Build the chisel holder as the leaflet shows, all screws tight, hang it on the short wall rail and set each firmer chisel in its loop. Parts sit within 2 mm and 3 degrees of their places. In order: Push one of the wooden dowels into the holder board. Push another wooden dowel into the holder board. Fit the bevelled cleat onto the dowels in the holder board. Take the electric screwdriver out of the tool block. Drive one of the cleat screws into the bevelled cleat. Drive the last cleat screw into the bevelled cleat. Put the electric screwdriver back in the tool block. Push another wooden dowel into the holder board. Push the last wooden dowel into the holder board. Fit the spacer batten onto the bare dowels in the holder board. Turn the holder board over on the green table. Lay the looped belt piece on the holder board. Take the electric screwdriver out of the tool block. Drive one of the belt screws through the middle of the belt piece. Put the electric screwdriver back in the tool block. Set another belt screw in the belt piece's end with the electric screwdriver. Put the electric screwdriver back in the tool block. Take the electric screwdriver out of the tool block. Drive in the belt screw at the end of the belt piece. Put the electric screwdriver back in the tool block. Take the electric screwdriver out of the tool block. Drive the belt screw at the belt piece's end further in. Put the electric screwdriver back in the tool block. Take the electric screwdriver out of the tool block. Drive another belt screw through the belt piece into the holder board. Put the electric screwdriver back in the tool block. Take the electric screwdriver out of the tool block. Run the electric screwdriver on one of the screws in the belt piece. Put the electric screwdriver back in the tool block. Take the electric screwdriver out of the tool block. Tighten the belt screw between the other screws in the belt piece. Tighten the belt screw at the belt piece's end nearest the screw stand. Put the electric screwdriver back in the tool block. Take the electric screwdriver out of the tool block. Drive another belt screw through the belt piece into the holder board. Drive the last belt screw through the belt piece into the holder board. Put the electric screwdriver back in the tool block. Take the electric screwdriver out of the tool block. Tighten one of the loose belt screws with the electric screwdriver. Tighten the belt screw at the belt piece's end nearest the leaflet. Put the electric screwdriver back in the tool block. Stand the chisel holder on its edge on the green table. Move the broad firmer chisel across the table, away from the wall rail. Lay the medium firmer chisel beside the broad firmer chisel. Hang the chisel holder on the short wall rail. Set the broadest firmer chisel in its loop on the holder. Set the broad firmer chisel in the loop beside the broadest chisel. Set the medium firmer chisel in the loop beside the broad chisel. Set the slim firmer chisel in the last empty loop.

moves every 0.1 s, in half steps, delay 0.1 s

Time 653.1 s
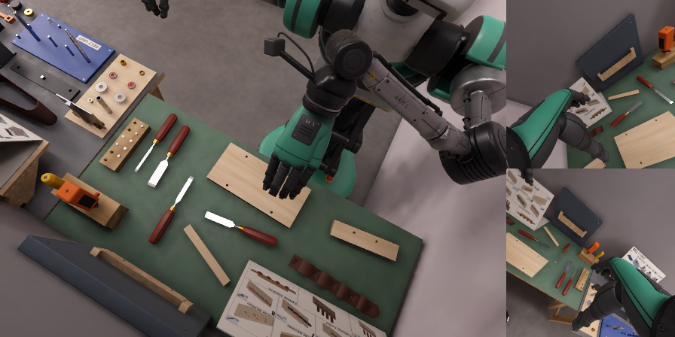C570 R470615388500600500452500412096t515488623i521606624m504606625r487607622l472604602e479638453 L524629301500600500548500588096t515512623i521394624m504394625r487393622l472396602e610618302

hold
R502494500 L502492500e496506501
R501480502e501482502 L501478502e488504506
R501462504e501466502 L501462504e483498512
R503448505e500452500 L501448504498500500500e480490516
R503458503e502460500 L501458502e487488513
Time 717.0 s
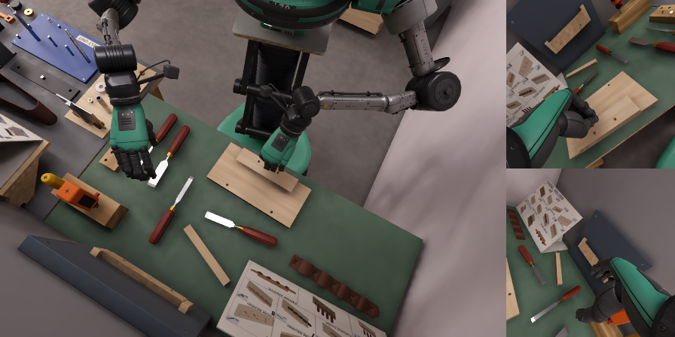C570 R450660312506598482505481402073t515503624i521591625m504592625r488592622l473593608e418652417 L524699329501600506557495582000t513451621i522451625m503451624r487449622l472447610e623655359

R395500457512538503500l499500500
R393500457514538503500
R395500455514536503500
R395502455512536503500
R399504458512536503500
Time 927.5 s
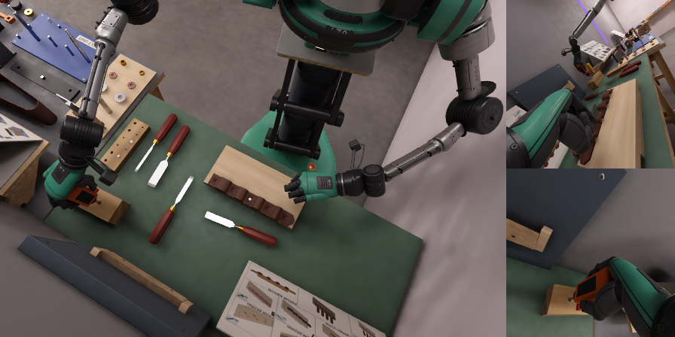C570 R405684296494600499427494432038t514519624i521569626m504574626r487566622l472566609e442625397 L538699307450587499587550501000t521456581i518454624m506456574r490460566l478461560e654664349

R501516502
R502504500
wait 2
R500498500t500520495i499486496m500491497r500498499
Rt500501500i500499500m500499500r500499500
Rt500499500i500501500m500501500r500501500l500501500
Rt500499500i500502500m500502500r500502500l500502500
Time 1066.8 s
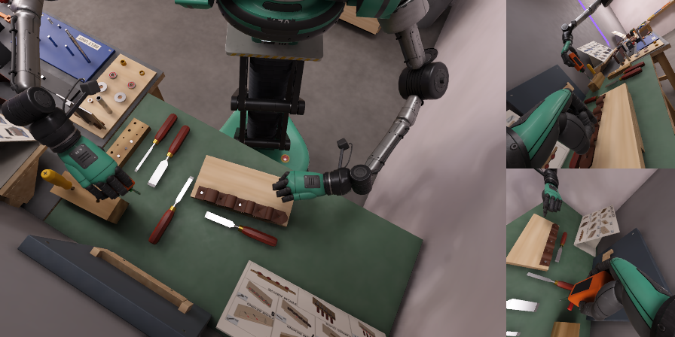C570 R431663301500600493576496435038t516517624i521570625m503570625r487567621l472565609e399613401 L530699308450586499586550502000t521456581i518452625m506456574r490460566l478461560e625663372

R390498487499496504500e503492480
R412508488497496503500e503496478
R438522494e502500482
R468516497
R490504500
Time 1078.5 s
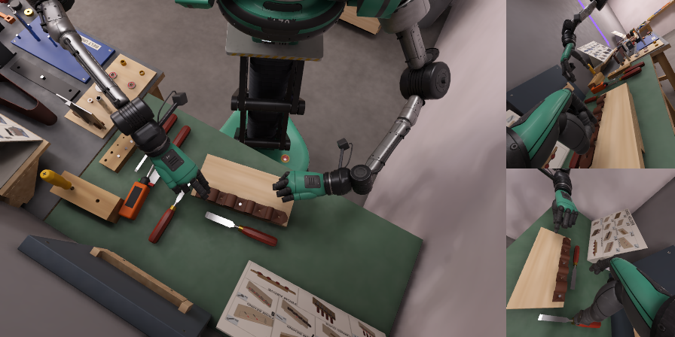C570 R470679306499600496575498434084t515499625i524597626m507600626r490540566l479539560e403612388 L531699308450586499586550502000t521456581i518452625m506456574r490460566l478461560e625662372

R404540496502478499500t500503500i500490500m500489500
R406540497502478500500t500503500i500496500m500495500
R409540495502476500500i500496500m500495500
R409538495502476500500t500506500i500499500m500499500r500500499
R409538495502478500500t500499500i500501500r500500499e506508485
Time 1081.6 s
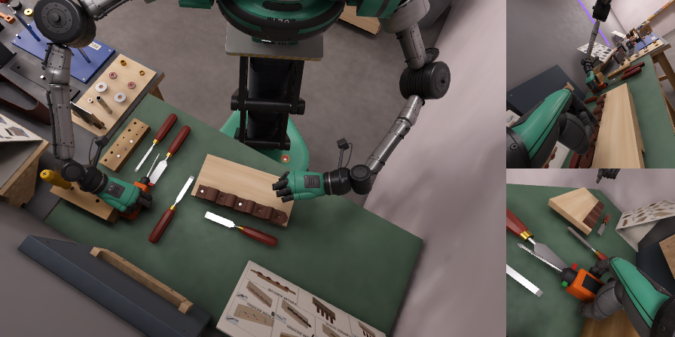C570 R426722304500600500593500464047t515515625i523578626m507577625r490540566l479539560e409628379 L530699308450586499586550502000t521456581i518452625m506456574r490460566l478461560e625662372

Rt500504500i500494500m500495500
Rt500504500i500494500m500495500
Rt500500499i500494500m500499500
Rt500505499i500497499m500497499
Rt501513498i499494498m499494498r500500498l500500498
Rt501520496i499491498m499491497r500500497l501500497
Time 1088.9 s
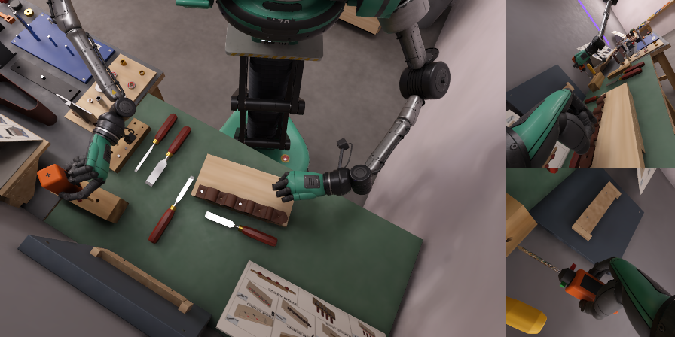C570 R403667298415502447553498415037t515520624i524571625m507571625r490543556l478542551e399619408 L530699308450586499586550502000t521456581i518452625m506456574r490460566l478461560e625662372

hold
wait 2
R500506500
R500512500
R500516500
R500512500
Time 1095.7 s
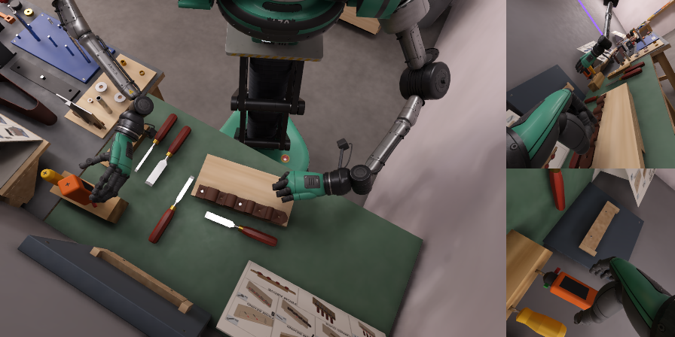C570 R412678304416517448552499415083t515497624i521593626m504597625r488596622l473597606e399621407 L530699308450586499586550502000t521456581i518452625m506456574r490460566l478461560e625662372

R493476496520500466500t500507501i500497500m500499500l500498501
R491476496520500466500t500502500i500500499m500499500r500500499
R489476495520500466500i500501500r500499500
R489476493520500466500i500501500
R489476493520500466500t500499500
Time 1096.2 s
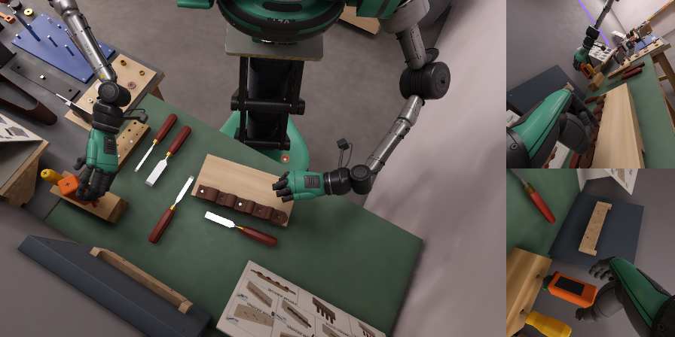C570 R410674303426550455552499414073t515503624i521591625m504592625r488593621l472594608e398618417 L530699308450586499586550502000t521456581i518452625m506456574r490460566l478461560e625662372

R489478495523500464500
R489478495523500464500
R489478493520500466500
R492478492520500466500
R489480493522500466500
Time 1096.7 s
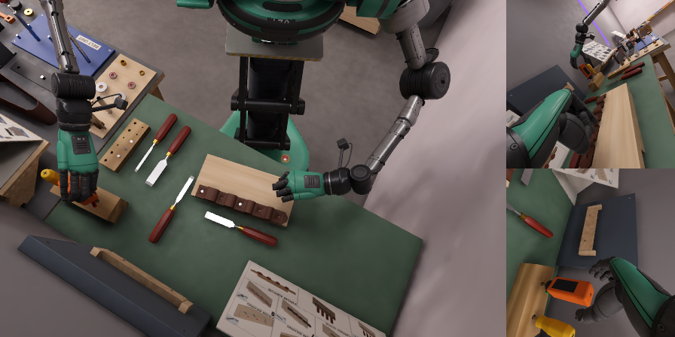C570 R407669302446578467552499414074t515502624i521592625m504592625r488592622l472594608e399616418 L530699308450586499586550502000t521456581i518452625m506456574r490460566l478461560e625662372

R489480493523500464500
R489480493521500464500
R489480493520500466500
R489482493522500466500
R489482493522500466500
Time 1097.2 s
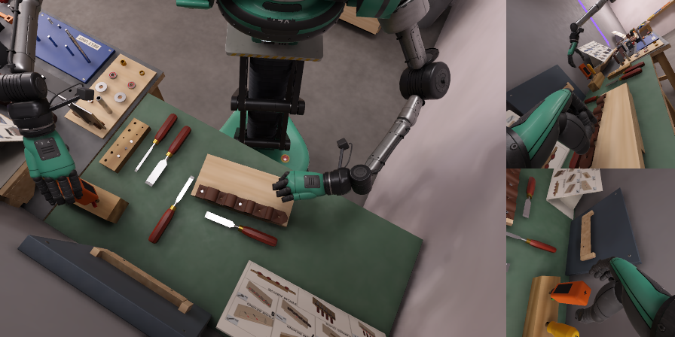C570 R405664301473595483552499414074t515502624i521592625m504592625r488592622l472594608e398615412 L530699308450586499586550502000t521456581i518452625m506456574r490460566l478461560e625662372

R489486493520502468500
R489502493517502471500
R493512496513500478500
R496510499
hold
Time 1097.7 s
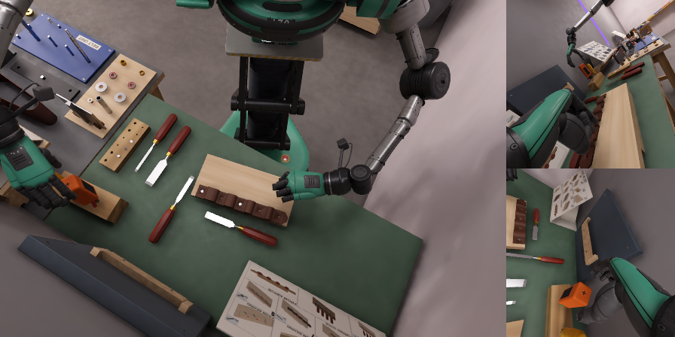C570 R404663300500600499551500414074t515502624i521592625m504592625r488592622l472594608e399615402 L530699308450586499586550502000t521456581i518452625m506456574r490460566l478461560e625662372

hold
R500500500
hold
hold
hold
hold
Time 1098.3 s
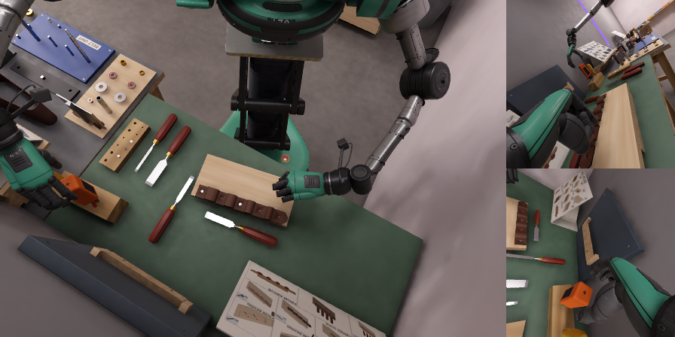C570 R404664299501600500551500414074t515502624i521592625m504592625r488592622l472594608e399615401 L530699308450586499586550502000t521456581i518452625m506456574r490460566l478461560e625662372

R502534500
R504566501
R502574499498500501500
R500562498
R500556498
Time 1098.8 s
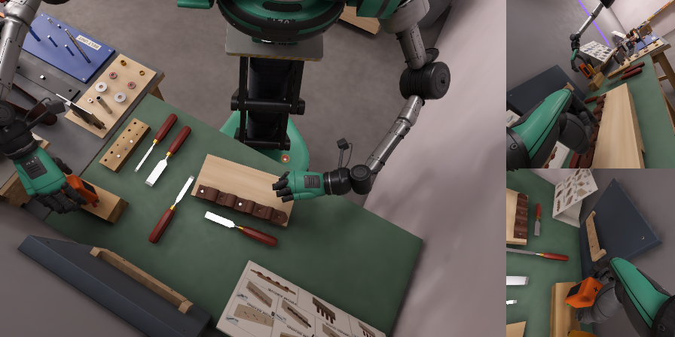C570 R404676299500600499551499414074t515502624i521592625m504592625r488592622l472594608e399616401 L530699308450586499586550502000t521456581i518452625m506456574r490460566l478461560e625662372

R500554500500500500500e501502488
R500546500
R500530500
R500518502
hold
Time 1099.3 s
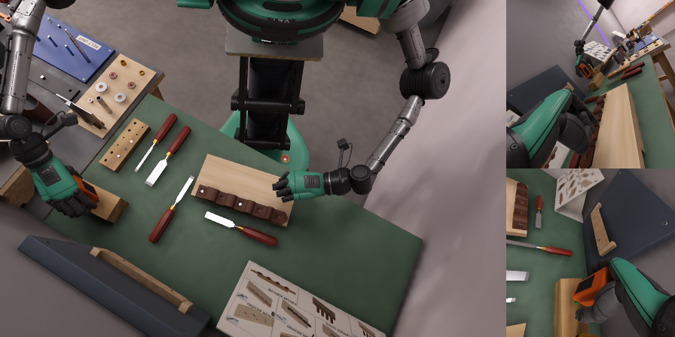C570 R404687299500600499552499414074t515502624i521592625m504592625r488592622l472594608e400618399 L530699308450586499586550502000t521456581i518452625m506456574r490460566l478461560e625662372

hold
Rt500502500i500497500m500497500r500498500l500498501
Rt500505500i500495500m500495500r500496500l500496502
Ri500495500m500495500r500496500l500495501
Rt500505500i500495500m500495500r500496500l500496501
Rt500504500i500495500m500495500r500496500l500495500
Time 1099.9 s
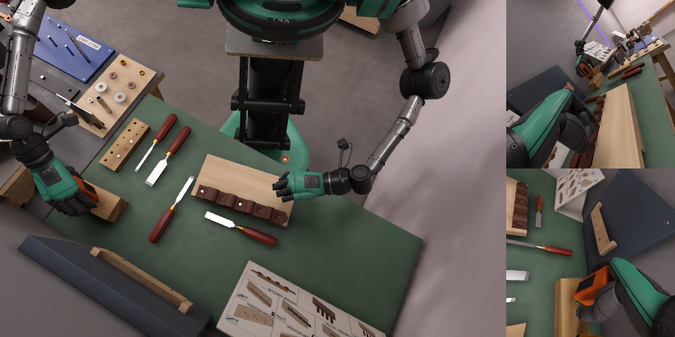C570 R404687299500600499551499414065t515507624i521586625m504587625r488588622l472588609e400618399 L530699308450586499586550502000t521456581i518452625m506456574r490460566l478461560e625662372

Rt500504500i500495500m500495500r500495500l500495500
Rt500504500i500495500m500495500r500495500l500496500
Rt500504500i500495500m500495500r500495500l500495500
Rt500504500i500495500m500495500r500495500l500495500
Rt500504500i500495500m500495500r500495500l500495500
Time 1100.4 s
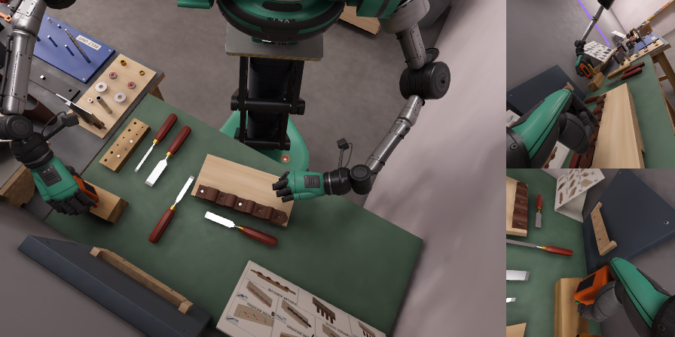C570 R404687299500600499551499414051t515513624i521578625m504578625r488580622l472581609e400618399 L530699308450586499586550502000t521456581i518452625m506456574r490460566l478461560e625662372

Rt500499500i500495500m500495500r500495500l500495500
Ri500495500m500495500r500495500l500495500
Rt500507499i500497499m500498499r500493500l500495500
Rt502526495i500490498m500495498
Rt503540488i499482495m500491497
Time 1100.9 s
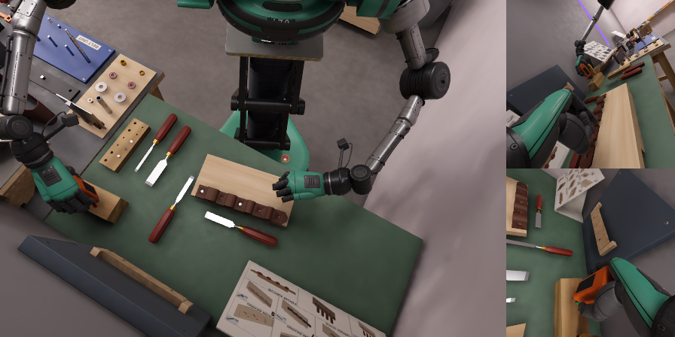C570 R404687299500600499552499414041t515517624i521574625m504574625r488572622l472573609e400618399 L530699308450586499586550502000t521456581i518452625m506456574r490460566l478461560e625662372

Rt503537487i499477494m500488496r500492498
Rt503538486i499475493m500485496l500499500
R500486498i500474493m501484496l500496500
R502460500m501485496r501493498
R500436500t503539485
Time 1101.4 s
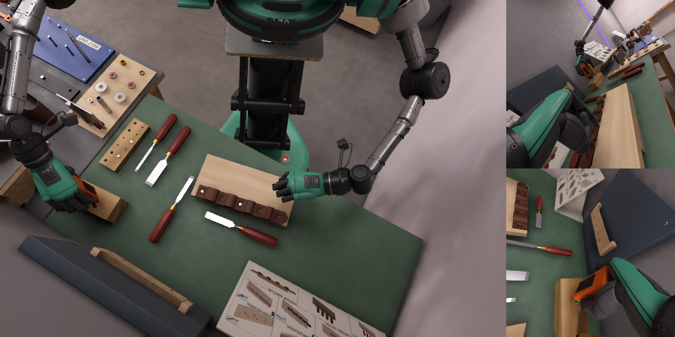C570 R404686299500600499552499414036t516522624i521572625m504572625r487569622l472569609e400618399 L530699308450586499586550502000t521456581i518452625m506456574r490460566l478461560e625662372

R500424502
R502424500
R502428500
R500446500
R500472500
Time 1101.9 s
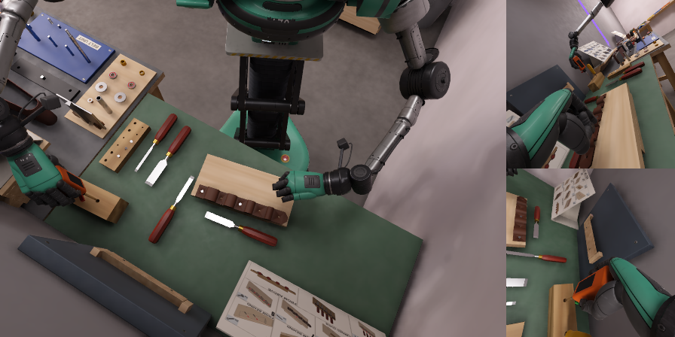C570 R404668299500600499551499414036t516521624i522572626m504572626r488569622l472568609e399615401 L530699308450586499586550502000t521456581i518452625m506456574r490460566l478461560e625662372

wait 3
R502496500
hold
hold
R542500506500496500500
R585504514500492500500
R607504517500488498500
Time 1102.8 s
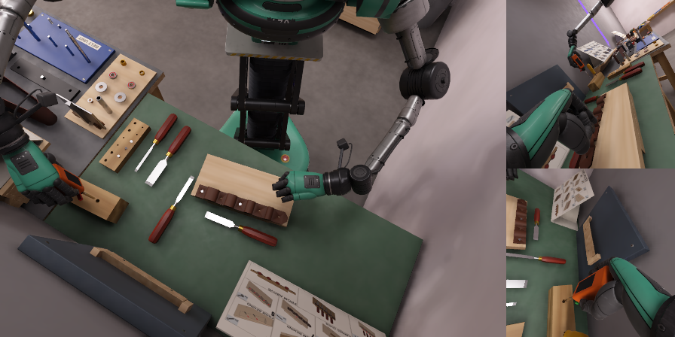C570 R407667299500600499552499415036t516521624i522572626m504572626r488569622l472568609e399615402 L530699308450586499586550502000t521456581i518452625m506456574r490460566l478461560e625662372

R607504517500488498500
R606504514500488498500
R606506514499490498500
R606504514499490498500
R607504515500488500500e501496478
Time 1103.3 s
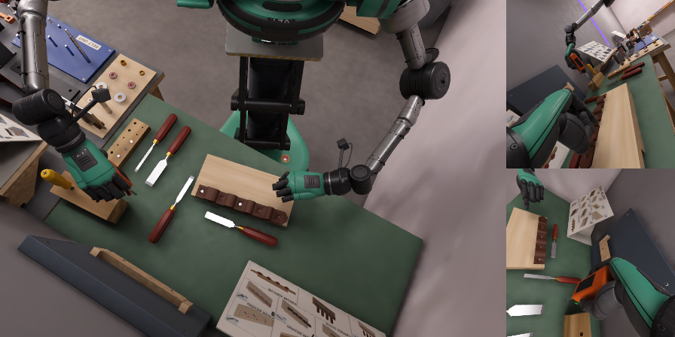C570 R434669303501600499561499420036t516521624i522572626m504572626r488569622l472568609e399616402 L530699308450586499586550502000t521456581i518452625m506456574r490460566l478461560e625662372

R607502515500488500500e504492472
R607502515499488498500
R607504517500490498500
R603506516500490498500
R584514511500492498500
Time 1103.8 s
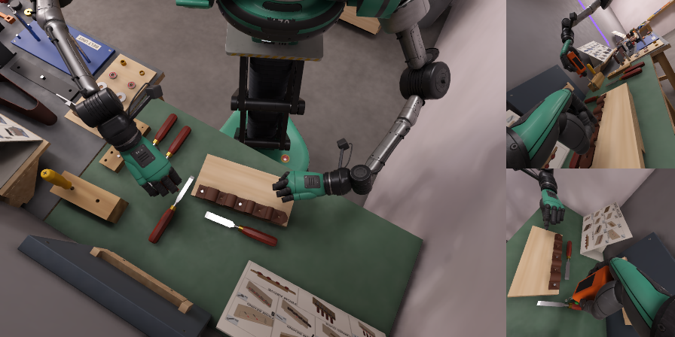C570 R463670307502600499568498427036t516521624i522572626m504572626r488569622l472568609e401615395 L530699308450586499586550502000t521456581i518452625m506456574r490460566l478461560e625662372

R557522509499494498500
R529516507498496500500
hold
R500496500500500500500
hold
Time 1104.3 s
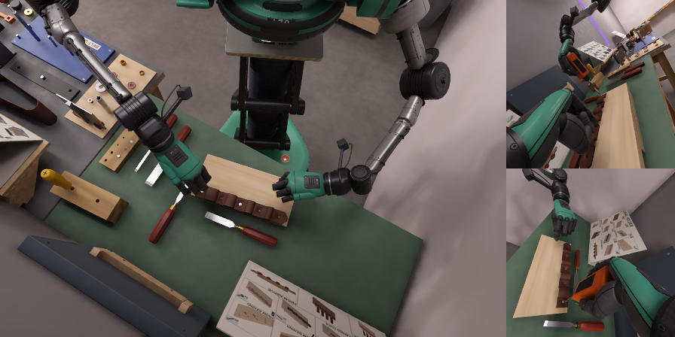C570 R476674308502600499572498430036t516521624i522572626m504572626r488569622l472568609e403616388 L530699308450586499586550502000t521456581i518452625m506456574r490460566l478461560e625662372

hold
hold
R499510504
R497520505
R499516506
hold
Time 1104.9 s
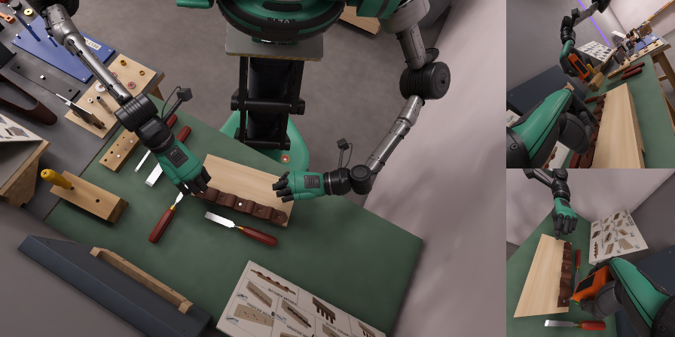C570 R476677309503600499572498430036t516521624i522572626m504572626r488569622l472568609e403616389 L530699308450586499586550502000t521456581i518452625m506456574r490460566l478461560e625662372

hold
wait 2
R500498500
R500502500 L499504504
R500504500 L490524518499500494500
R500504500502500500500 L480546534501500488500
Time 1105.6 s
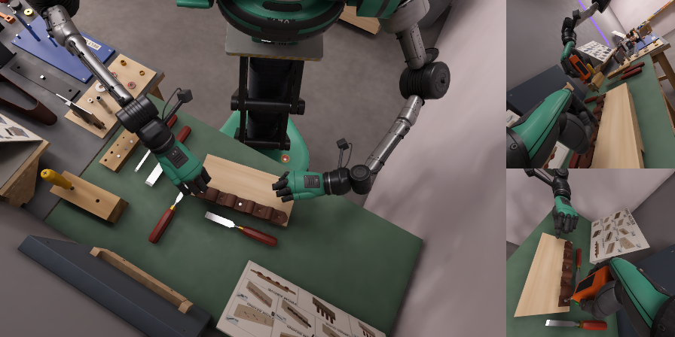C570 R476678309503600499572498430036t516521624i522572626m504572626r488569622l472568609e403617389 L530700308450587499587550502000t521456581i518452625m506456574r490460566l478461560e625662372

R500508502 L476556544499502485500
R499512504 L476554542499500485500
R499516506 L484540527
R497520505 L493528511501500496500
R497524505504500501500 L498518501
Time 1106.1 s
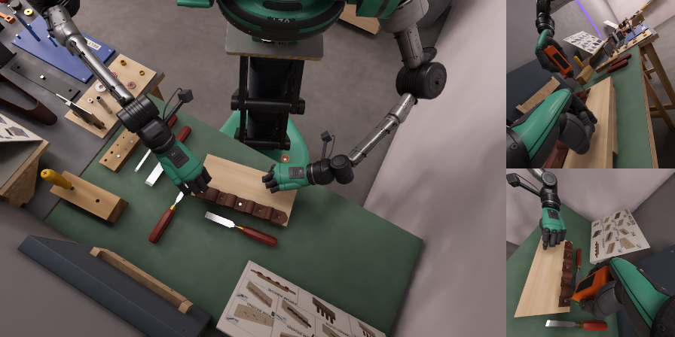C570 R476678309503600499572497430036t516521624i522572626m504572625r488568621l472568609e403617388 L525712317459591499591541502000t521456581i518452625m506456574r490460566l478461560e624665374

R497524503 L500514502
R497528505e500500498 L500508500
R495530505t506540483i498475492m500484496l500499500e500500498
R495530505t507540483m500482495r501497500l500496500e500502498 L499504498
R497532505r501498500
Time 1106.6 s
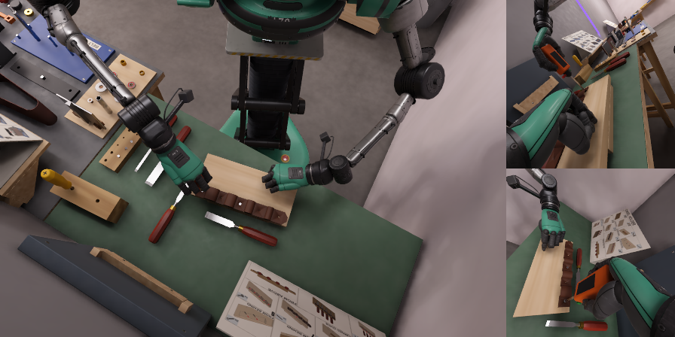C570 R476679309502600498572497431031t511525623i523569625m505574626r487562620l472567609e403616388 L525714318459591499591541501000t521456581i518452625m506456574r490460566l478461560e623665374

Rm499481494r501497500
R494534507508502500500r501497499
Rr500497499l500499500
R494534507r500501500
Rm500481495r500503501
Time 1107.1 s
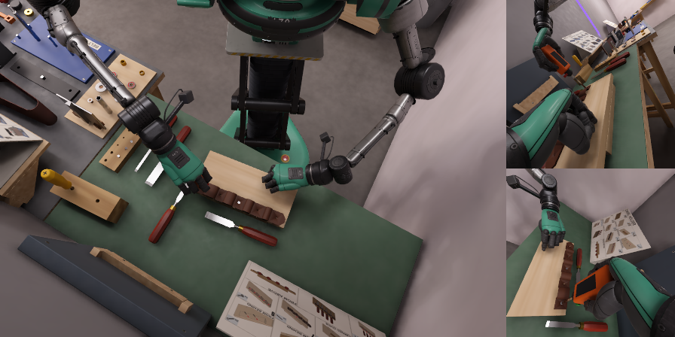C570 R476679309503600499572497431031t508524623i523567625m505573625r487556620l472563609e403616388 L525714318459591499591541501000t521456581i518452624m506456574r490460566l478461560e623666374

Rt511542483
Rr501499500
R493532504i498478493m499482495r501496499l500499500
Ri498478493
R492528506r500499500
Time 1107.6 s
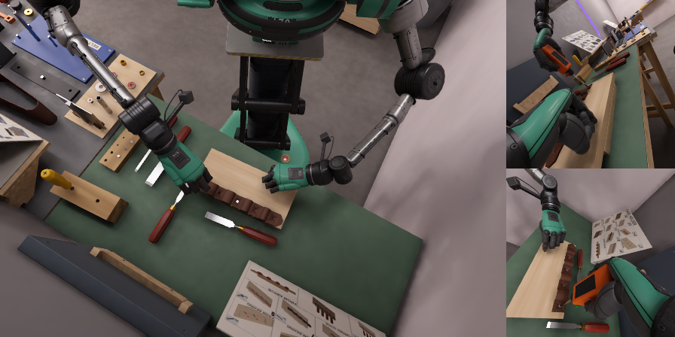C570 R477680309504600499572497431031t506522623i523565624m505571625r488556620l472562609e403616388 L526714318459591500591541501000t521456581i518452625m506456574r490460566l478461560e623666374

R493520504r499502501
R493510503503502503500r499503501 L498502500
R498494501t514546482i496479492r500501500 L498494500
R499476498498500500500i495475491m502489498r501496499l500498500 L500482498
R502470499t509527488i498480493m501493499r500496499l500496500 L510460482501500506500
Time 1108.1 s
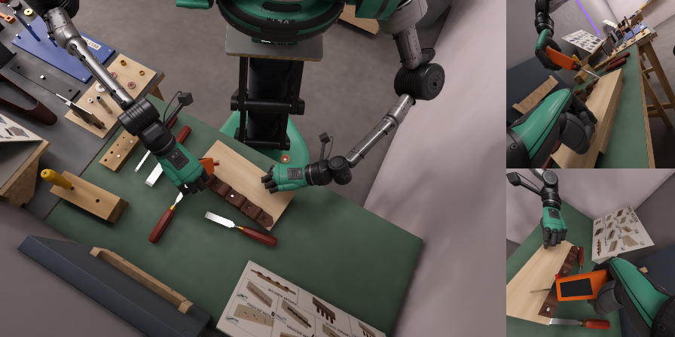C570 R475680309502600501572499430000t511542619i521556622m504556621r488557621l472562609e403617388 L525714318460592500592540501000t521456581i518452625m506456574r490460566l478461560e624666374

R500472498t505524489i499484495 L521442464499500512500
R500480500i498485495r500498500 L527436455498500516500
R500492500t504525487 L526442457499500514500e505486487
L516464473500500508500
L505486489
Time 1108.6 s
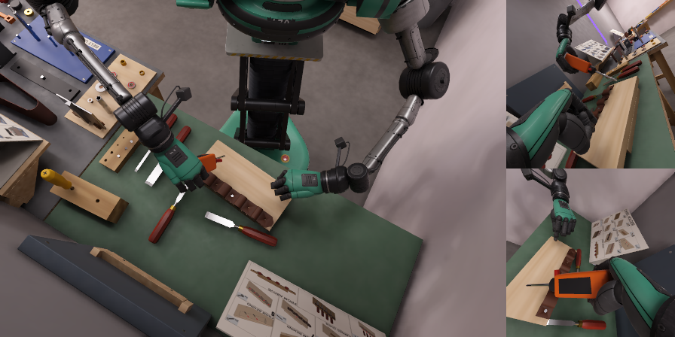C570 R475676309502600500572498430001t509540620i522558623m505552621r488552620l472558609e403616389 L530700308451587499587549501000t521456581i518452625m506456574r490460566l478461560e625663372

hold
Rt506527488r500501500
hold
hold
R465490492492490500500t505526488r500498500
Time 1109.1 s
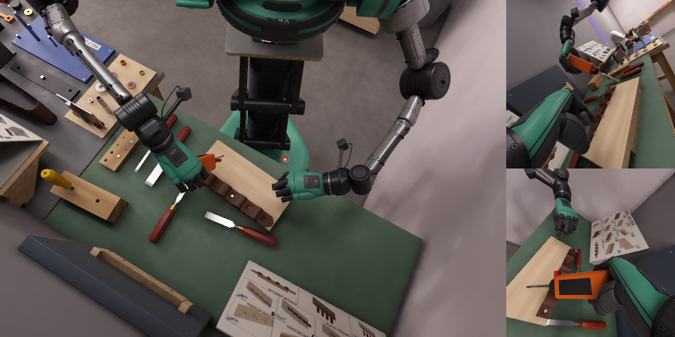C570 R475676309502600500572498431002t507539620i522559623m505552621r488553620l472558609e403616389 L530699308450587499587550501000t521456581i518452625m506456574r490460566l478461560e625662371

R427482485483478502500
R408476483479474503500 L500498502
R409478483479474503500r500503501
R410478481479472503500t506526489r499505501
R410480481478472505500
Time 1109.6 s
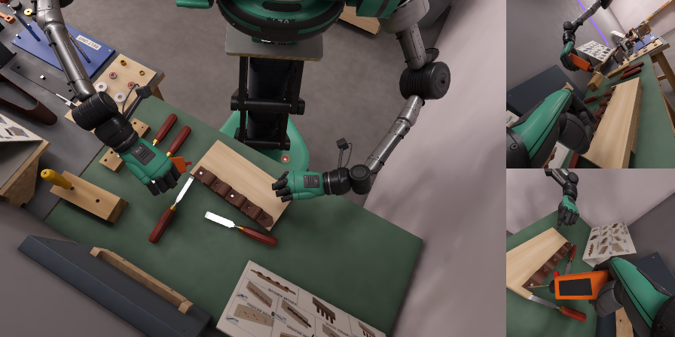C570 R456672305501599484584490446002t506539619i522560623m505552621r488553621l472558609e400616398 L530699308450587499587550501000t521456581i518452625m506456574r490460566l478461560e625662372

R410480481478472505500t505525489i498483495m500498499r500498499
R410480481478472505500
R408480481478472505500
R408480481478474505500
R410478479479474503500
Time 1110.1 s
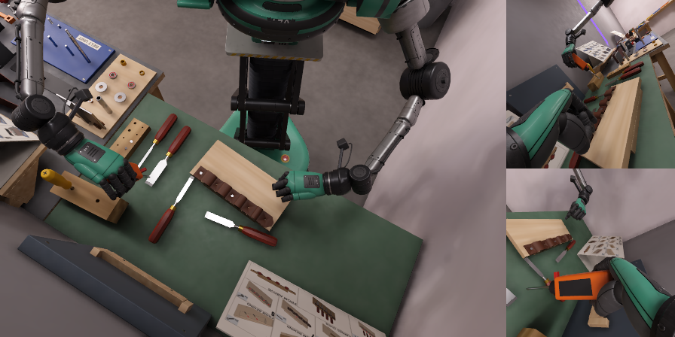C570 R433667299504594465595486472002t505539619i523561624m505552621r488552620l472558609e399616402 L530699308450587499587550501000t521456581i518452625m506456574r490460566l478461560e625662372

R412478480479472503500
R412480482478472505500t505524490i498482494m500498498r500501500e505494470
R414482482480474506500
R427492485482478506500
R447510490487484503500m500497499r500498500
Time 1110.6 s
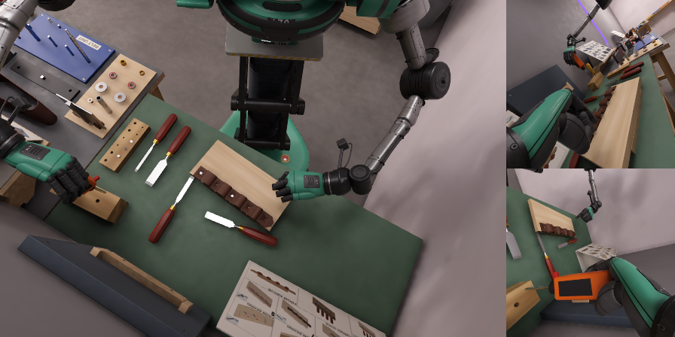C570 R410661293511585449599486498002t505540619i523560624m504552620r488553620l472558609e400616396 L530699308450587499587550501000t521456581i518452625m506456574r490460566l478461560e625662372

R471512493493492503500
Rt504523491i497483495r500499500
Rr500504501
hold
Ri498481493r500501500
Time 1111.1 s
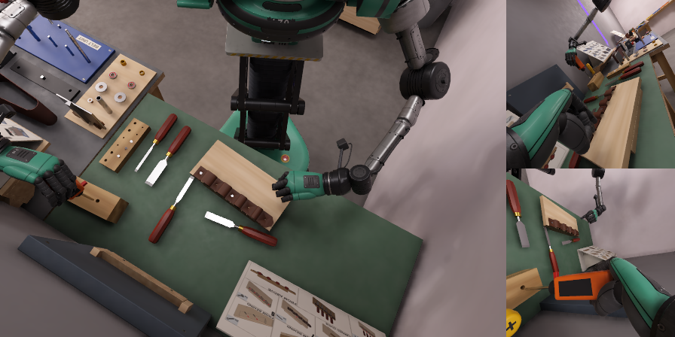C570 R405663292513583446599487504002t504540619i523561624m504552621r488554620l472558609e402617391 L530699308450587500587550501000t521456581i518452625m506456574r490460566l478461560e625662372

Rr500497499
hold
Rt505522492i497485496m500496498
R500498502r500501501
R500504500500498498500
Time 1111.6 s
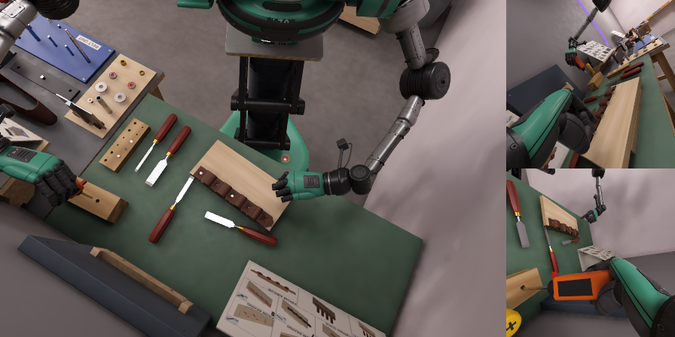C570 R405664292513583446599487504001t504540619i524561624m504552621r488552620l472558609e402617391 L530699308450587500587550501000t521456581i518452625m506456574r490460566l478461560e625662372

R500512500501498494500i497482494r500502501
R500510498
hold
hold
hold
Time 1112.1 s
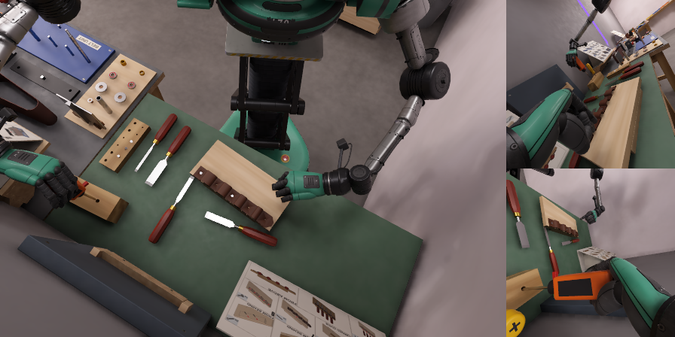C570 R404666292516583446599484505001t504540619i524561624m504552621r488554621l472558609e403618389 L530699308450587500587550501000t521456581i518452625m506456574r490460566l478461560e625662372

hold
R504500499
R505502495
R505500495
hold
